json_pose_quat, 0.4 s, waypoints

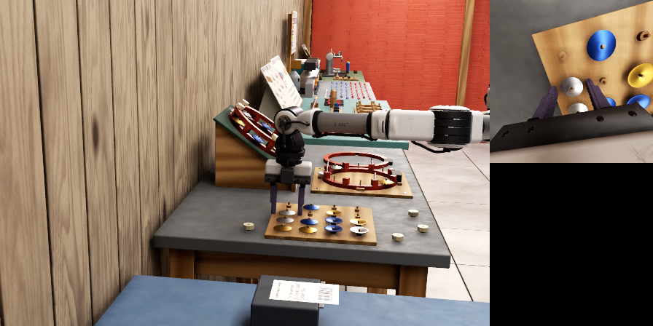R 812 160 24, 1 0 -100, -100 7 -1, 54. Base. Camera 797 1612 490, 8 -97 -23, -100 -9 1
{"arm": {"position": [0.812, 0.160, 0.024], "rotation": [0.002, -0.684, 0.730, -0.004], "gripper": 0.054}, "base": [0.000, 0.000, 0.000]}

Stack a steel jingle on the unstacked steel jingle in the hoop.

{"arm": {"position": [0.812, 0.160, 0.023], "gripper": 0.037}}
